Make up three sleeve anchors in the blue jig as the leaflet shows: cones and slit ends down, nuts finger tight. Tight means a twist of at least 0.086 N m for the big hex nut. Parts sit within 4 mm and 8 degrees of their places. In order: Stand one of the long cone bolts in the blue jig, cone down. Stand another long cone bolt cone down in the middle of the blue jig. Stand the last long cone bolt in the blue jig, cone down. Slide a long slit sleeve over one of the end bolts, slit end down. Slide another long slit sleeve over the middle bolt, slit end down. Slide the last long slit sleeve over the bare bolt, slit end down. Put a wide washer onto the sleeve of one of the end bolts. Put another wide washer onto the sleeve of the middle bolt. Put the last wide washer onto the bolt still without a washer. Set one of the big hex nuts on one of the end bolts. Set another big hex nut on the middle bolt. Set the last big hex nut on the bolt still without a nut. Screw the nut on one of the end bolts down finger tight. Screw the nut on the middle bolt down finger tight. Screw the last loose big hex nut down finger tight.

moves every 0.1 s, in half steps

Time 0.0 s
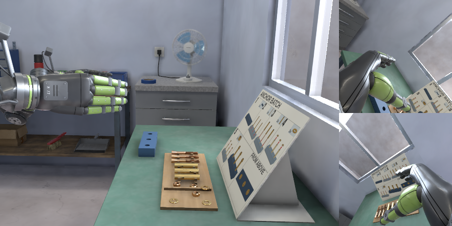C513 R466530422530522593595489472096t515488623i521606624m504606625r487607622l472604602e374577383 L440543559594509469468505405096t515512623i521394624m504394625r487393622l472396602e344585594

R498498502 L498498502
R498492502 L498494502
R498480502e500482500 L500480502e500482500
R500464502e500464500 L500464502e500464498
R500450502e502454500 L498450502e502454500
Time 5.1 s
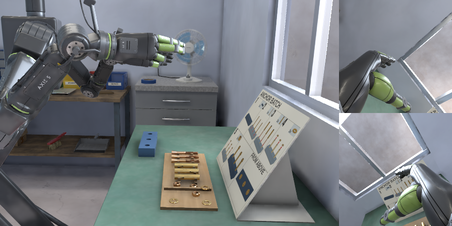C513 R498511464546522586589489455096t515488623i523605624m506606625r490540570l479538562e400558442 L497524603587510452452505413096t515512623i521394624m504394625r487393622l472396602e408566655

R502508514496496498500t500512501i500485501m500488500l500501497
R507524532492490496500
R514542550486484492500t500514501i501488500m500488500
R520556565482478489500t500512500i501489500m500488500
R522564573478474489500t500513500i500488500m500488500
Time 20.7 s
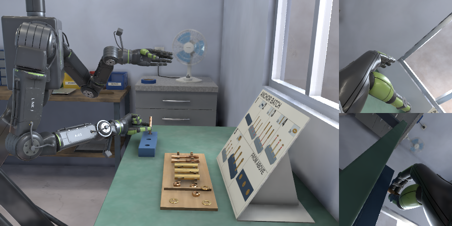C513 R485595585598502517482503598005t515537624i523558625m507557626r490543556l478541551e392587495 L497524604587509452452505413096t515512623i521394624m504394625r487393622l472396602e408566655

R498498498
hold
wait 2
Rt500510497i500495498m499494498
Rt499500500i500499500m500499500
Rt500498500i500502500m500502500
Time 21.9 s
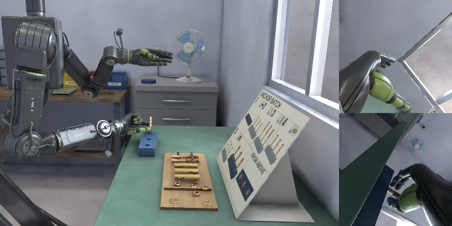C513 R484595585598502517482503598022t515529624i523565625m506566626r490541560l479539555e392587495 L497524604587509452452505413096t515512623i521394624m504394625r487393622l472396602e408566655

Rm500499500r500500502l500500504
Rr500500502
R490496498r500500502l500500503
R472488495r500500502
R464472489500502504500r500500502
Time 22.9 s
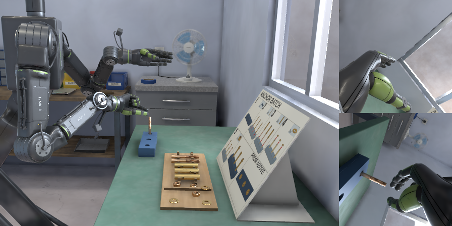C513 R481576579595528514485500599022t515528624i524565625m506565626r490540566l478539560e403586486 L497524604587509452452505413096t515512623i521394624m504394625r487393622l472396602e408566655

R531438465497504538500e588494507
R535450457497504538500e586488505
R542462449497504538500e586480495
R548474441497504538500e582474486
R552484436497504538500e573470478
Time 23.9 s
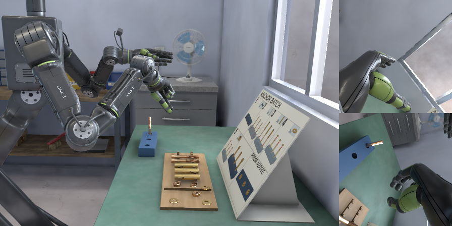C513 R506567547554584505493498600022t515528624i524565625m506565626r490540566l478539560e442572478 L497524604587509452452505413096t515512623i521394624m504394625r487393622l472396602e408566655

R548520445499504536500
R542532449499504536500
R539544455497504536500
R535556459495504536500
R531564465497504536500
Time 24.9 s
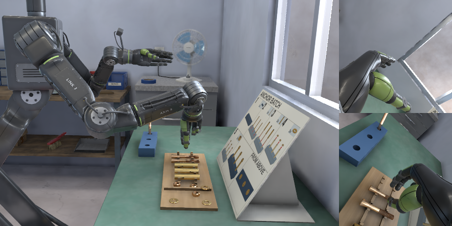C513 R520593529500600500500500600022t515528624i524565625m506565626r490540566l478539560e455563480 L497524603587510452452505413096t515512623i521394624m504394625r487393622l472396602e408566655

hold
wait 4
R498498500
hold
hold
R498518502500500502500
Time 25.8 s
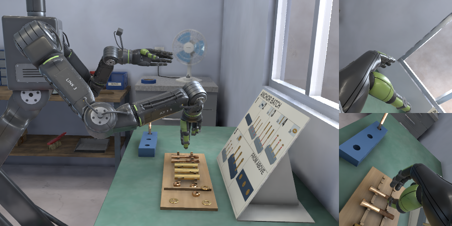C513 R520593529501600500500500600022t515528624i524565625m506565626r490540566l478539560e455563480 L497524603587509452452505413096t515512623i521394624m504394625r487393622l472396602e408566655

R496536502
R496542502
R498534500
R496526500
R496518500
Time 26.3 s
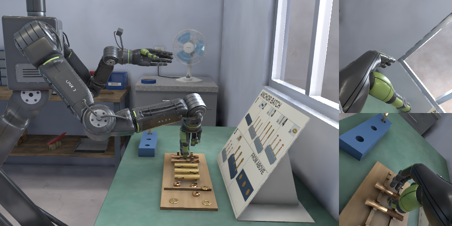C513 R520603529500600500500500600022t515528624i524565625m506565626r490540566l478539560e453565481 L497524603587510452452505413096t515512623i521394624m504394625r487393622l472396602e408566655

R498516500
R498514502
R498506502
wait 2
R498498500
R498492500t500501500
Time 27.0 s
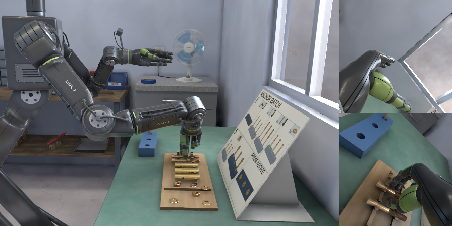C513 R520605529500600500500500600022t515528624i524565625m506565625r490540566l478539560e453565482 L497524603587509452452505413096t515512623i521394624m504394625r487393622l472396602e408566655

hold
hold
hold
hold
Rt500505500i500495500m500495500
hold
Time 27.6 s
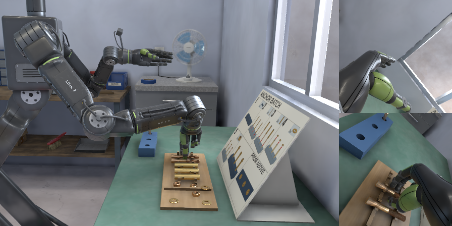C513 R520604529500600500500500600016t515531624i524562625m507562626r490540566l478539560e453565482 L497524603587509452452505413096t515512623i521394624m504394625r487393622l472396602e408566655

Rt500505500i500495500m500494500
Rt500504500i500495500m500494500
Rt500504500i500495500m500494500
Rt499500500m500499500
Rt500508497i499497498m499496497r500500499l501501499
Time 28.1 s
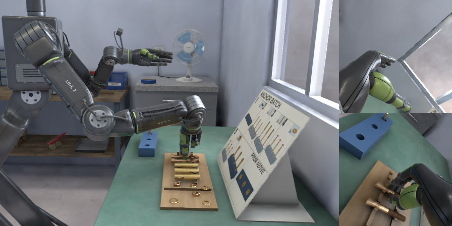C513 R520604530500600500500500600009t515534625i524557626m507558626r490540566l478539560e453565482 L497524604587509452452505413096t515512623i521394624m504394625r487393622l472396602e408566655

Rt501517494i498494497m499492495r500500497l501500497
Rt502522491i498491496m499489494l501500497
Rr500500497
R498496500i498490496r500500497l501500497
Rr500500497
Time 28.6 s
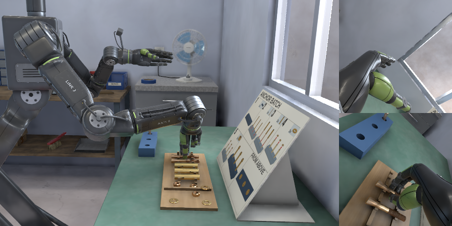C513 R520604529500600500500500600006t515536624i523557625m506557625r490540561l479539555e453565482 L497524603587510452452505413096t515512623i521394624m504394625r487393622l472396602e408566655

Rr500500497l500500498
Rr500500497l500500498
hold
hold
R498496500r499501499l500501499
R498490500
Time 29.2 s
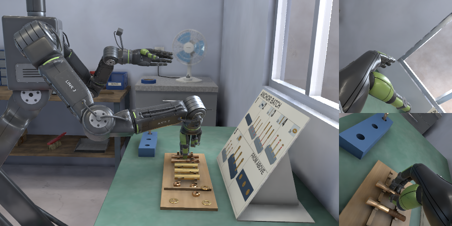C513 R520604529500600500500500600006t515536624i523557625m506557625r490540558l479539553e453565482 L497524603587510452452505413096t515512623i521394624m504394625r487393622l472396602e408566655

R498486500
R498482500r500501499l500501499
R498480500
R498470500
R498462502r500502499l500501499
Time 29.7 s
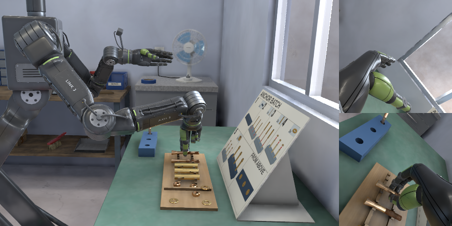C513 R520599529500600500500500600006t515536624i523557625m506557625r490541557l478541551e454564481 L497524603587510452452505413096t515512623i521394624m504394625r487393622l472396602e408566655

R500460502
R500464500
R498476500e506498506
hold
hold
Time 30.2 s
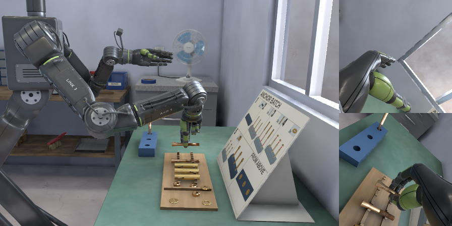C513 R520593529500600500500500600006t515536624i523557625m506557625r490543556l478542551e455563481 L497524603587510452452505413096t515512623i521394624m504394625r487393622l472396602e408566655

hold
R492494504500498492500
R486492510501498482500
R478490517501498474500
R475490519501498470500
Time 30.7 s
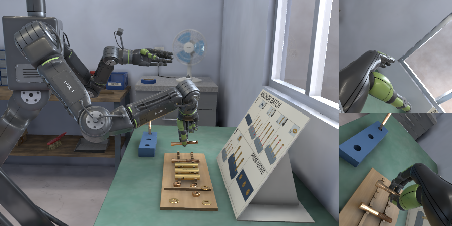C513 R518592531511599501499500600006t515536624i523557625m506557625r490543556l478542551e450566479 L497524603587509452452505413096t515512623i521394624m504394625r487393622l472396602e408566655

R473490521503496468500
R473490523503496466500
R471488523503496464500
R471488521503496464500
R471490521503496464500
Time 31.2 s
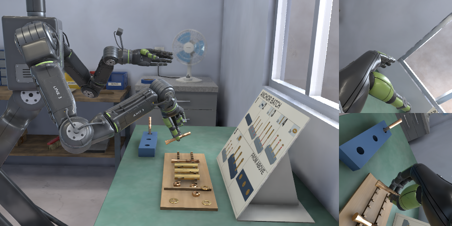C513 R512589537543590504495498600006t515536624i523557625m506557625r490543556l478542551e437573474 L497524603587509452452505413096t515512623i521394624m504394625r487393622l472396602e408566655

R473492521503496466500
R473492523503496466500
R471492525501496464500
R469492525501496464500e442520504
R469492525503496466500
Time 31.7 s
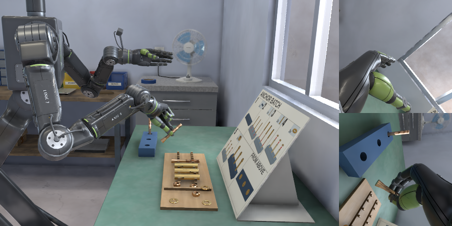C513 R506587544569572508490499600006t515536624i523557625m506557625r490543556l478542551e423578472 L497524603587509452452505413096t515512623i521394624m504394625r487393622l472396602e408566655

R469492527503496466500t502519493
R469492529503496464500
R467492531503496464500
R465492531503498464500
R461494535503498466500
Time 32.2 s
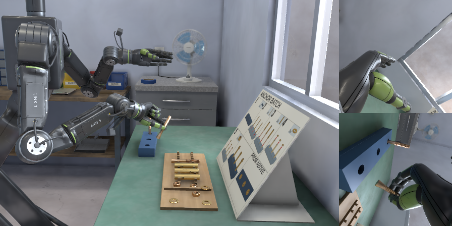C513 R498584552589545512487499599006t515536624i523557625m506557625r490543556l478542551e407582474 L497524603587509452452505413096t515512623i521394624m504394625r487393622l472396602e408566655

R459494537501496466500
R457494541501496464500
R455496543503496464500
R457500541503496466500
R461506537503496470500
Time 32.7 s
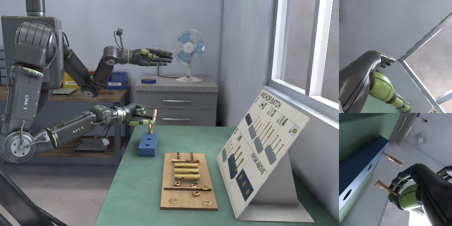C513 R488583563598514516484502599006t515536624i523557625m506557625r490543556l478542551e392583479 L497524604587509452452505413096t515512623i521394624m504394625r487393622l472396602e408566655

R475518525501498480500
R486528510500498490500
R496518502
R498506500
hold
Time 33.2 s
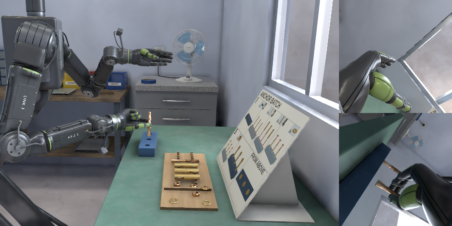C513 R484587567598504517482503598006t515536624i523557625m506557625r490543556l478542551e389583480 L497524604587509452452505413096t515512623i521394624m504394625r487393622l472396602e408566655

hold
R498502498
R496506498
R496508500
R498506500
R500504500
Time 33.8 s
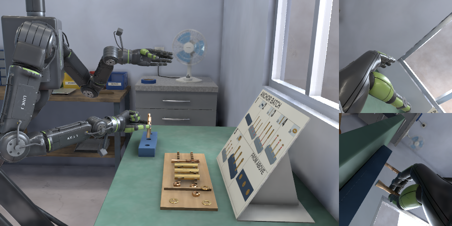C513 R484588567598504517482503598006t515536624i523557625m506557625r490543556l478542551e389583480 L497524604587509452452505413096t515512623i521394624m504394625r487393622l472396602e408566655

R500504500
R500504500
R500504500
R500506500
R498506500
